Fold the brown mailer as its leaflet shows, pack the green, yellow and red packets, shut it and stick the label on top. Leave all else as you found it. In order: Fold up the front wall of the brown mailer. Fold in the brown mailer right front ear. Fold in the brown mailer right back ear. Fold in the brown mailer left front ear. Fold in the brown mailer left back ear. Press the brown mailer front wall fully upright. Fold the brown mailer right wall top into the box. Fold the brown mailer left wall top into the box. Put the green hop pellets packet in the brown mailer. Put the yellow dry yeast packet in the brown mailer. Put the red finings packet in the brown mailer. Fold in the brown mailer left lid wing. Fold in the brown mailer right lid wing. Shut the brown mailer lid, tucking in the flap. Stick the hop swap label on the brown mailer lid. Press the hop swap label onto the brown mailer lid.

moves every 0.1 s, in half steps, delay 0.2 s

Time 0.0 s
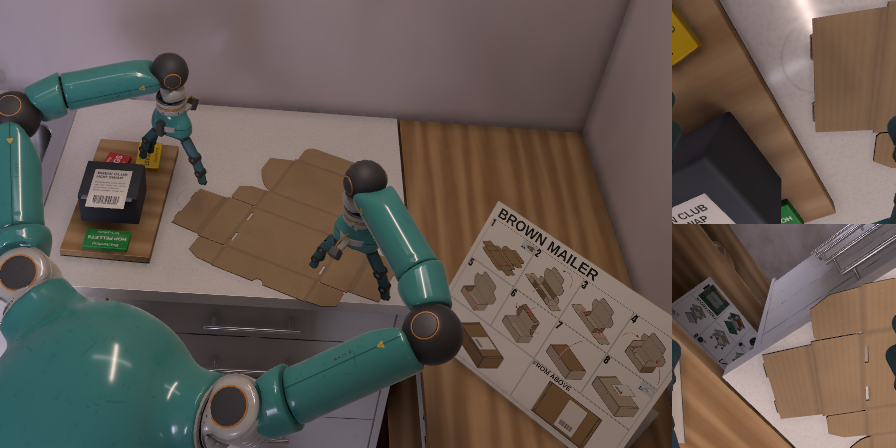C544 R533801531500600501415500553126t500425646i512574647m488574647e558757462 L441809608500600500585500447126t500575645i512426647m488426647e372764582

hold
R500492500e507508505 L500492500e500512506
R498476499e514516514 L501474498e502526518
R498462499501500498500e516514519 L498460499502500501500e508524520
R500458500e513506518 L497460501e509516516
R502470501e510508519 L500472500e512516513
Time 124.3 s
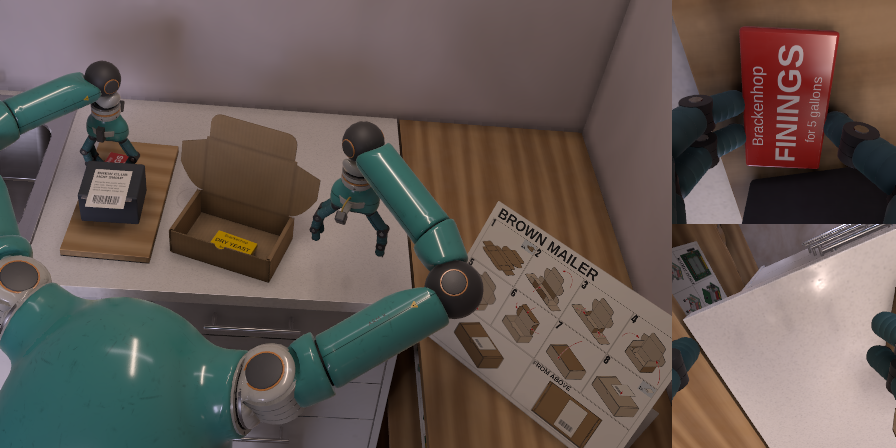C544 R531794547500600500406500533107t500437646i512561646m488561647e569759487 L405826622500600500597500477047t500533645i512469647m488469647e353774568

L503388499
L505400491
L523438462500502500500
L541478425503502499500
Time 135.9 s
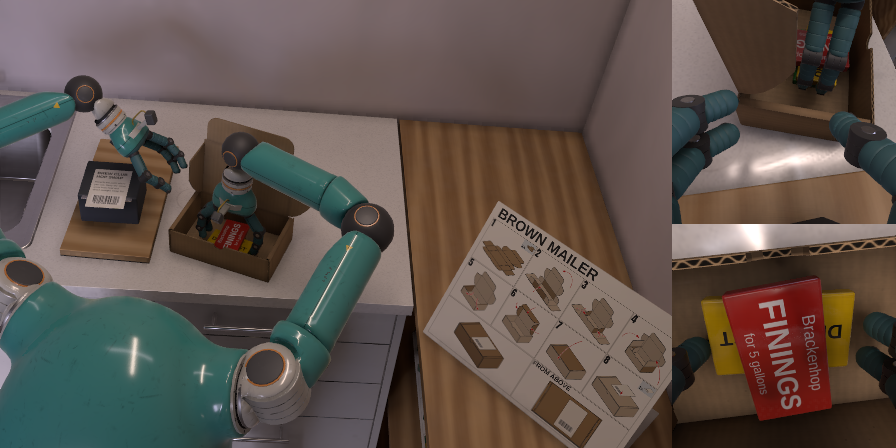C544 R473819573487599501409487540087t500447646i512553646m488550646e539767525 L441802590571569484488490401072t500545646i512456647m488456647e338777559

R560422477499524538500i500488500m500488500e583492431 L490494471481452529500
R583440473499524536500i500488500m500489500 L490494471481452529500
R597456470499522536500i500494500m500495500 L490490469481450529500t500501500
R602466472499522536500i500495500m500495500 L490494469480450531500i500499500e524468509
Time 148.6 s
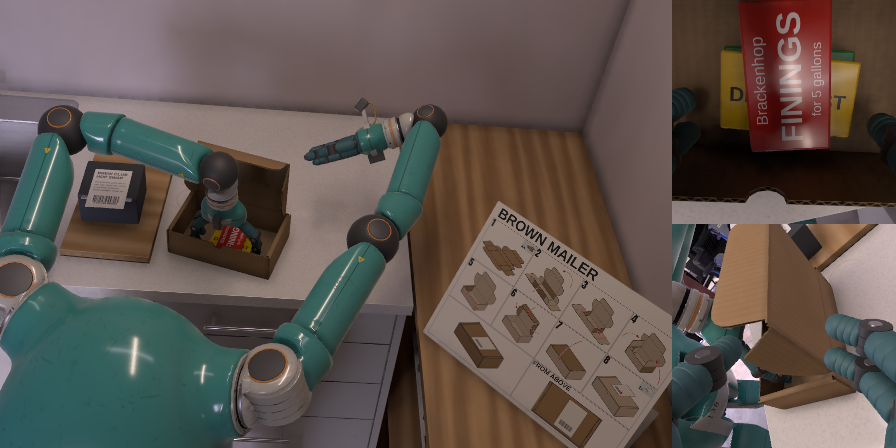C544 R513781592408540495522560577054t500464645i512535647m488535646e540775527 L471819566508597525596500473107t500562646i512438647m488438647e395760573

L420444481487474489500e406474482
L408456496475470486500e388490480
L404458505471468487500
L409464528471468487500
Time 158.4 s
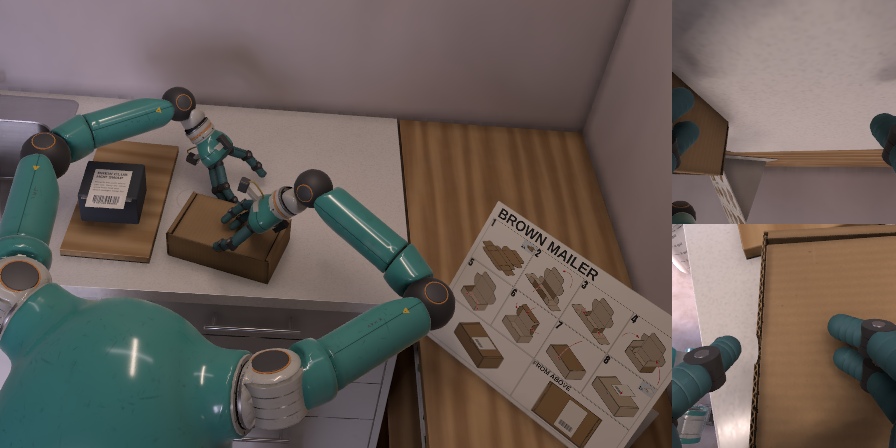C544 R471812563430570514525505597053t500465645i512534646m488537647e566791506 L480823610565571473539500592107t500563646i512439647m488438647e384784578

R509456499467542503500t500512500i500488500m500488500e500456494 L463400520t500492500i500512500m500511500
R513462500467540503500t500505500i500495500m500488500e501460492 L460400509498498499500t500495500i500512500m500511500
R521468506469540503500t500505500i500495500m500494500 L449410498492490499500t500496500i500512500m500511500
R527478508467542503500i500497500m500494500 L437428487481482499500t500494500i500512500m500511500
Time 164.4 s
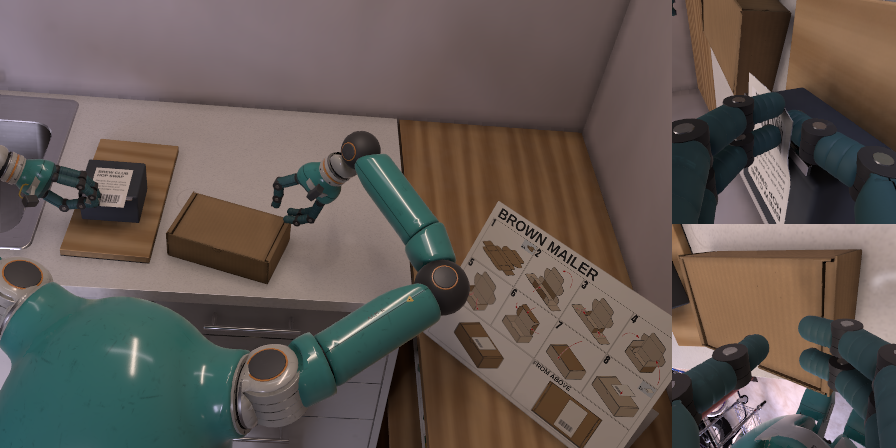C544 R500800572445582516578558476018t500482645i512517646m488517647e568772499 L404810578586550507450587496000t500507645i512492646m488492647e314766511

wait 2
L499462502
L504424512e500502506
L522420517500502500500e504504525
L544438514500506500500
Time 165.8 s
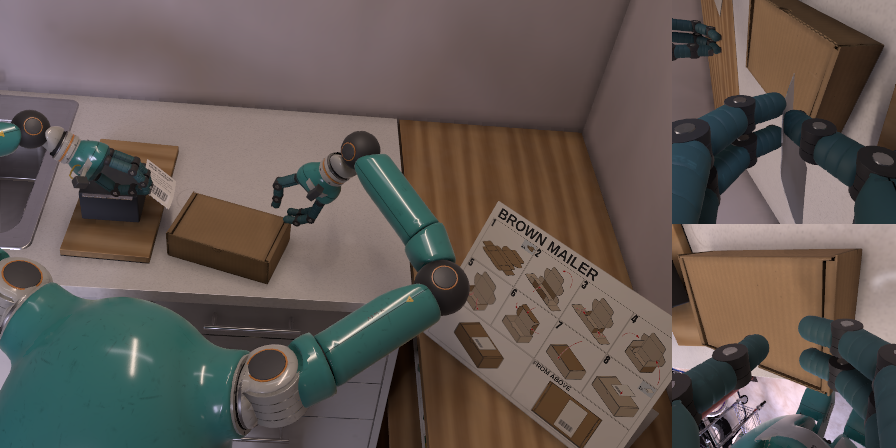C544 R500800572445582517578558476018t500482645i512517646m488517647e568772499 L439798572586551492450586505000t500507645i512493646m488494646e324769539

L593512475501512498500
L592510477501512498500
L587512477500510500500
L576510479500508500500
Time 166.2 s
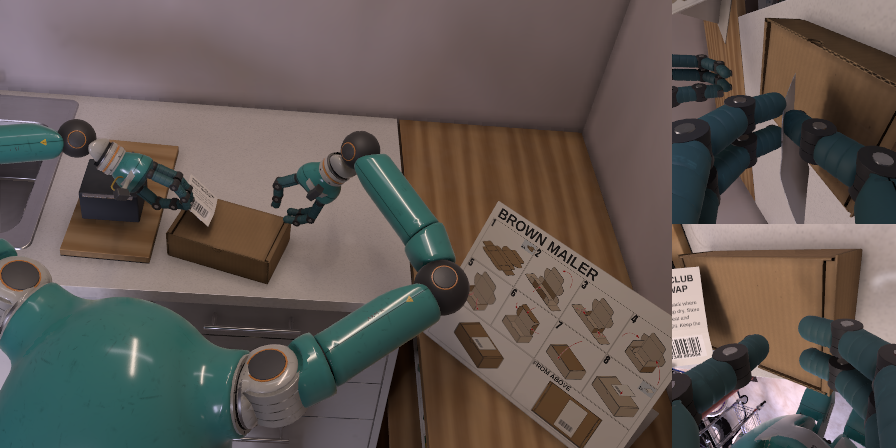C544 R500800572445582517578558476018t500482645i512517646m488517647e568772499 L456800567585550485450586509000t500507645i512493646m488494646e337772555

L545506487
L514502497500502500500
hold
hold
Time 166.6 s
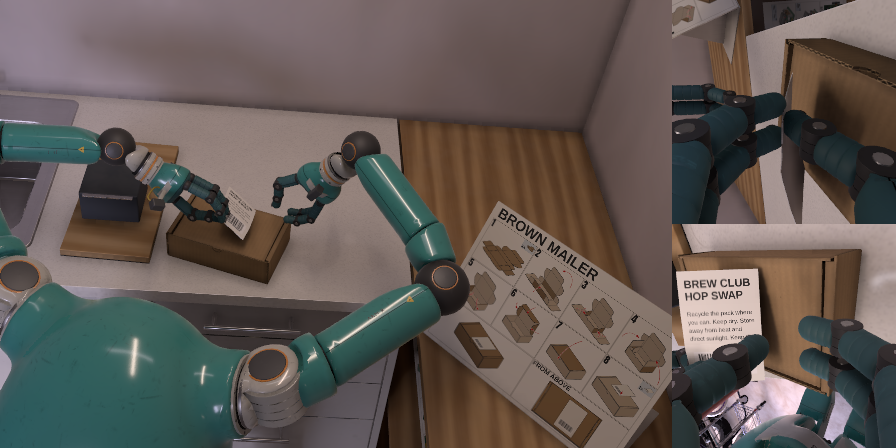C544 R500800572445582517578558476018t500482645i512517646m488517647e568772499 L470802564584551481451586511000t500507645i512493646m488494646e346772563

hold
hold
L504486500500502500500
L512476502500504500500
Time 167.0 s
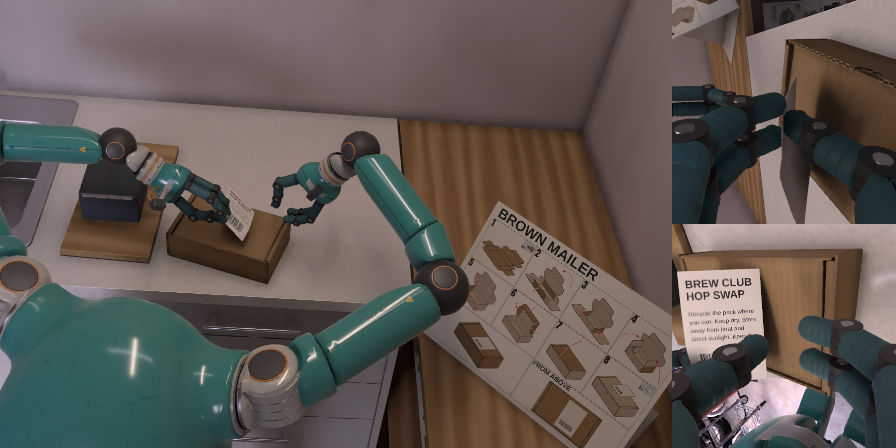C544 R500800572445582517578558476018t500482645i512517646m488517647e568772499 L469802564584551481451586512000t500507645i512493646m488494646e346772563

L524482505500508500500
L532494506500510500500
L522500504
L508500501500502500500
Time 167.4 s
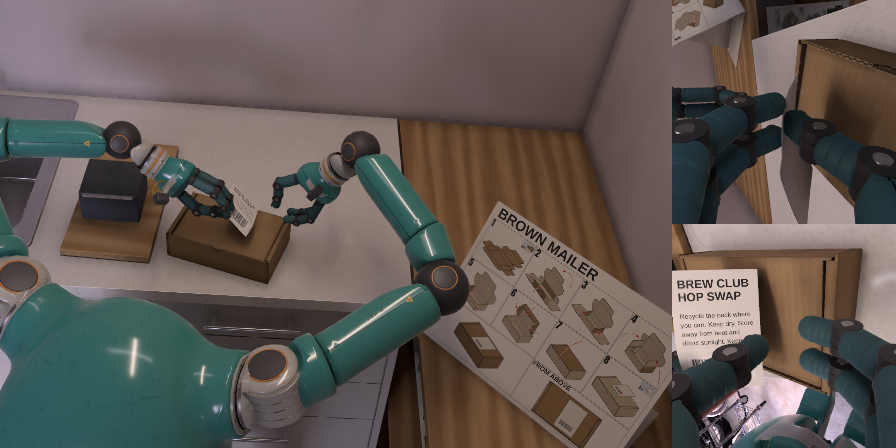C544 R500800572445582517578558476018t500482645i512517646m488517647e568772499 L473798564583551477451586514000t500507645i512493646m488494646e351772566

L500500500
hold
R495500502 L498504499
R471502510 L496516499
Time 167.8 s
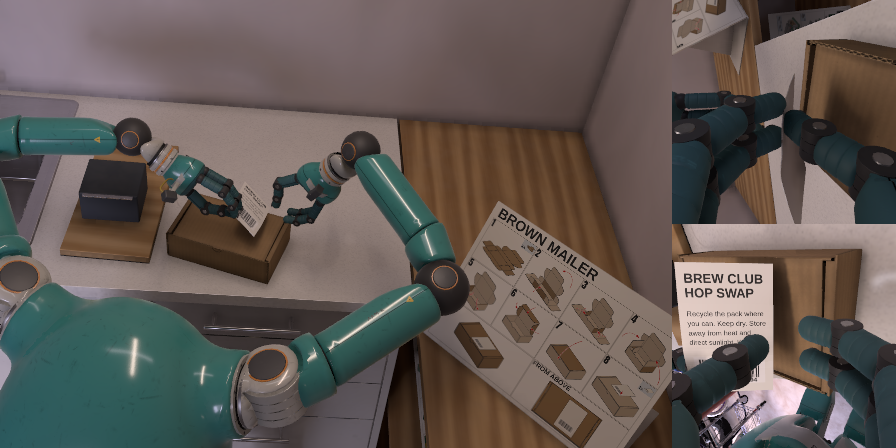C544 R500800572445582517578558476018t500482645i512517646m488517647e568772499 L475798564583551475451586515000t500507645i512493646m488494646e352773567

R442502519e475490533 L492528499501500503500
R431502525 L487534500502500507500
R433502524 L487532500502500511500
R444502520500502500500 L487532500504500512500
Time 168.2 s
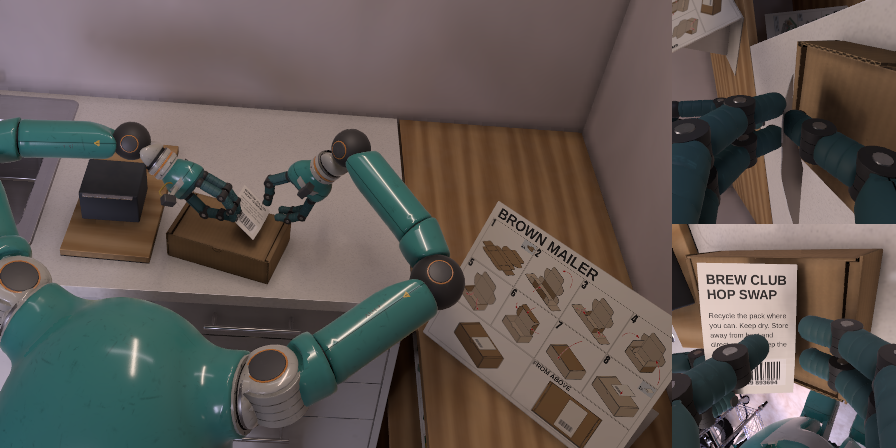C544 R491801575445582516578558476018t500482645i512517646m488517647e563771506 L474803564582552475450585515000t500507645i512493646m488494646e351774567

R456506514 L485532499503500510500
R469524508 L484532498503500510500m500504498
R482540504 L485530499503500510500
R487544501 L494518500
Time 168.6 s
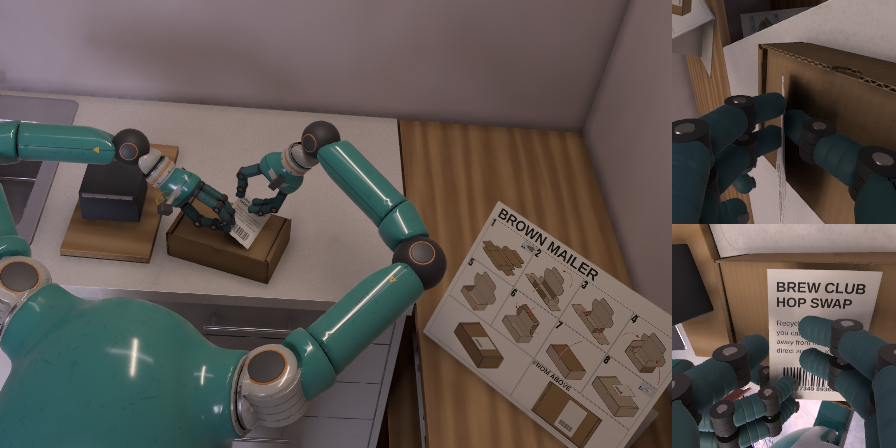C544 R480802579445582517578557476018t500482645i512517646m488517647e558771512 L471810564577559477444581517000t500507645i512493646m488494646e351774566

R491536501
R496528500
R498522499
R501522498 L500500500
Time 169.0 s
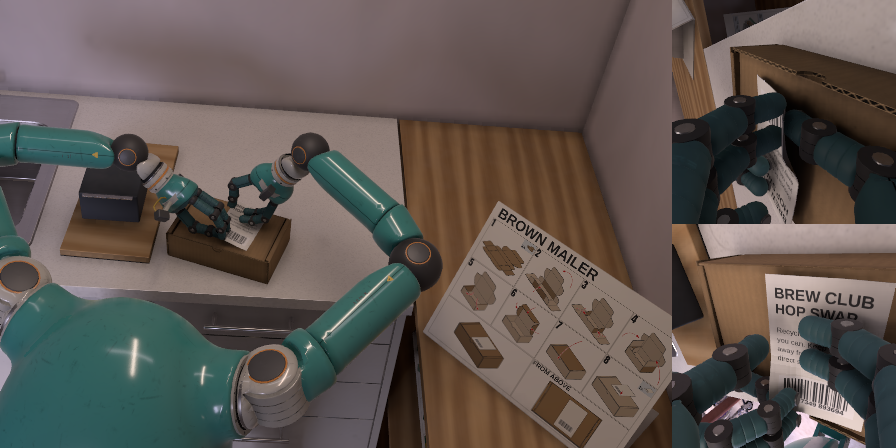C544 R477810579445582517578557476018t500482645i512517646m488517647e558775513 L469813564575562477441579518000t500507645i512493646m488494646e351774566

R503524499
R500520500m500504501 Lm500502499
Ri500506503m500506502
R497516501i500508504m500508503 Lt500493497
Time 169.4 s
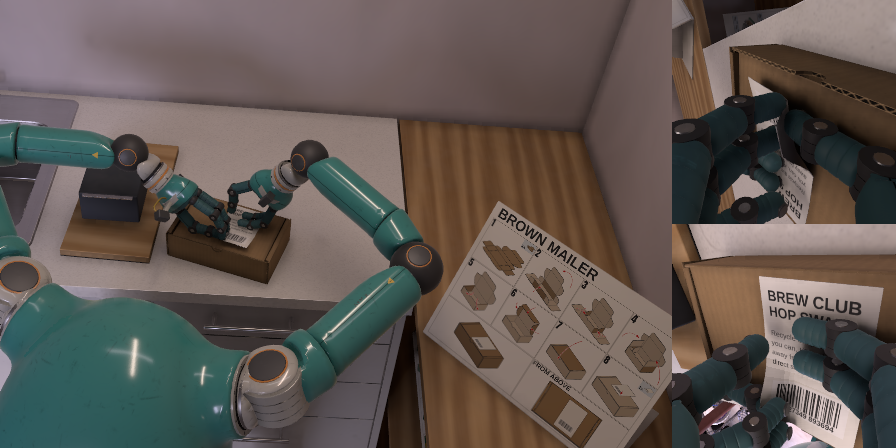C544 R478813579445582518578558476012t500482645i512512644m488511645e558776513 L469813564575562477441579518000t500508645i512493646m488495646e351774566

Ri500509504m500509503
Ri500510504m500510503 Lt500495498i500504499
R497520501i500511504m500511504 Lt500498500i500501500m500501500
R497522501i500512505m500512504 Lt500501500i500499500m500499500
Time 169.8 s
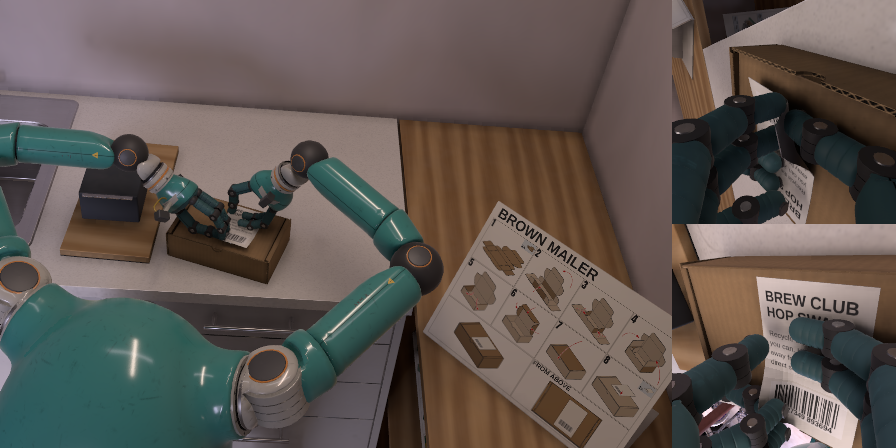C544 R478813579445582518578557476013t500482645i512511645m488512645e558776513 L469813564575562477441579518000t500508645i512493646m488494646e351774566

R497526501i500513505m500513504 Lt500502500i500498500m500498500
R497528501i500515505m500514504 Lt500503500i500496500m500496500
Ri500516505m500516505 L502496501t500504499i500495500m500495500
Ri500517505m500517505 L506492500t500512499i500488500m500487500
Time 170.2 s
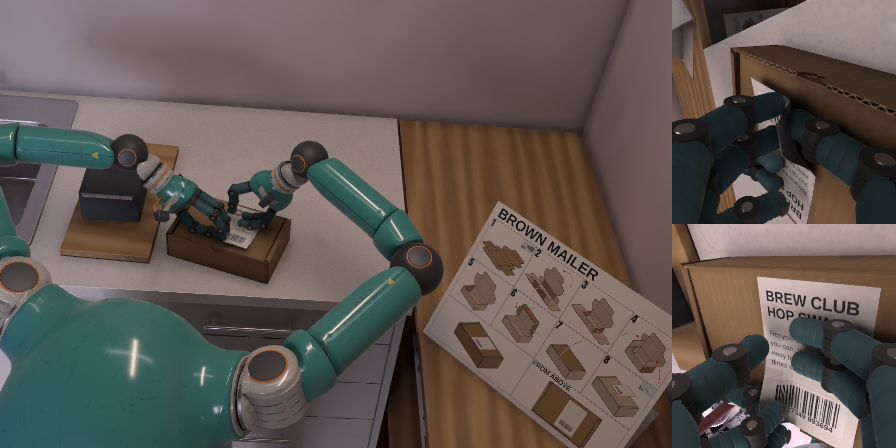C544 R478813579445582518578558476012t500482645i512511645m488512645e558776513 L469813564575562477441579518001t500510646i512492647m488493646e351774566

Ri500518505m500518505 L508490501t500515499i500488500m500487501
Ri500519505m500519505 L506490500t500514499i500490500m500489501
Ri500520506m500520505 L498490493t500510499
Ri500521506m500521506 L488494485m500497500
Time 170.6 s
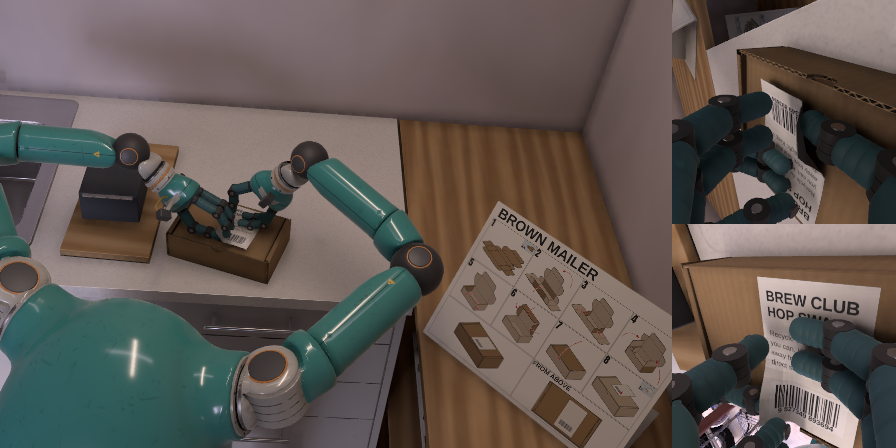C544 R477813579445582518578558476013t500482645i512512645m488512645e558776513 L470811563575562477441579518025t500523645i512481647m488481646e352773567

Ri500522506m500522506 L479498477
Ri500524506m500523506 L476500474t500500499
Ri500525506m500524506 L474502473t500498500
R509530505i500526506m500524505 L476502474t500497500
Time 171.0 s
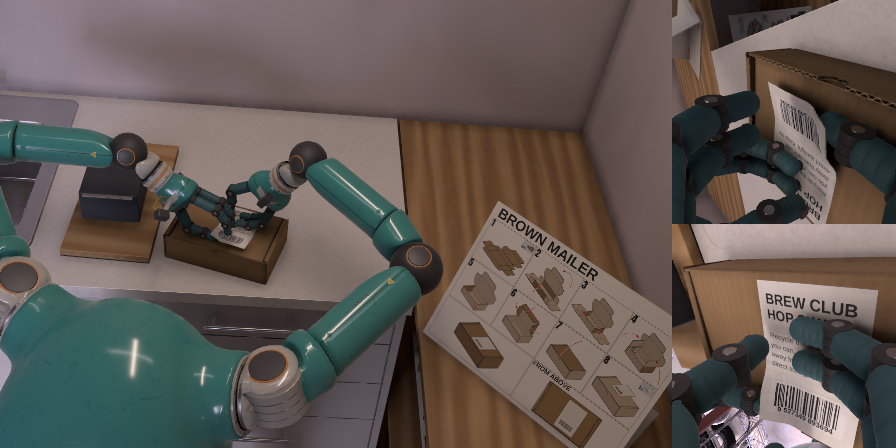C544 R476813578444581517578558476013t500482645i512512645m488512645e558776513 L469810560576561478442579519036t500530645i512477647m488477647e349772565

Ri500527506m500525505e503504499 L482502480t500496500
Ri500528506m500526505 Lt500495500e490492492
Ri500529505m500527505
Ri500530505m500527505 Lt500495499
